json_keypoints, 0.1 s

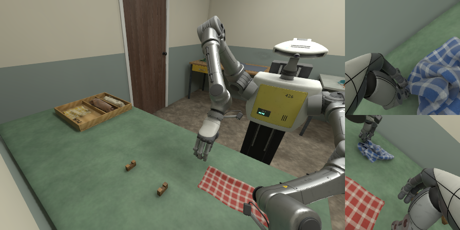R 616 -180 952, 4 -1 -100, 100 1 4, 45, tips 14 20 134, 25 81 135, 7 81 135, -11 82 131. L 900 84 846, 2 0 -100, -100 -3 -2, 0, tips 19 -52 131, 25 -62 136, 6 -51 132, -11 -53 131. Base. Camera 1102 -21 1410, -71 -50 -50, -59 81 3
{"right": {"points": [610.8, -178.8, 1071.5, 583.2, -179.9, 950.2, 648.3, -179.3, 952.9], "thumb": [13.6, 20.0, 134.2], "index": [24.8, 81.3, 135.5], "middle": [6.7, 81.5, 135.3], "ring": [-11.2, 82.2, 131.4]}, "left": {"points": [898.2, 83.6, 965.8, 890.5, 83.8, 845.7, 910.4, 84.4, 846.1], "thumb": [19.0, -51.7, 131.2], "index": [25.4, -61.7, 136.4], "middle": [5.5, -51.5, 131.6], "ring": [-11.4, -53.1, 131.2]}, "base": [0.0, 0.0, 0.000]}

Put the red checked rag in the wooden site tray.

{"right": {"points": [610.8, -179.0, 1071.3, 583.3, -180.0, 950.0, 648.6, -179.5, 952.8], "thumb": [13.5, 19.9, 134.2]}, "left": {"points": [898.1, 83.8, 974.8, 890.4, 83.9, 854.6, 910.4, 84.5, 855.0], "thumb": [21.0, -72.7, 120.2], "index": [21.5, -41.4, 128.0], "middle": [5.5, -50.0, 130.8], "ring": [-11.4, -53.0, 131.2]}, "base": [0.0, -0.1, 0.000]}
